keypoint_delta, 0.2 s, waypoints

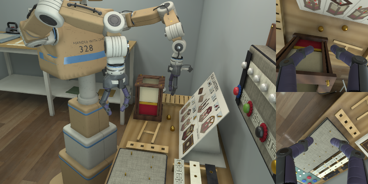R -67 417 710, 0 100 0, 83 0 55, 36, tips 0 -26 146, 0 26 146. L 192 493 1053, -6 100 -3, 7 -2 -100, 35, tips 0 26 146, 0 -25 146. Base. Camera 668, 1 43 90, 100 -3 0

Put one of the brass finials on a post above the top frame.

R501500500495500498503500503t500499500i500500500 L510571505502498490464497490t500500500i500499500 B500500500
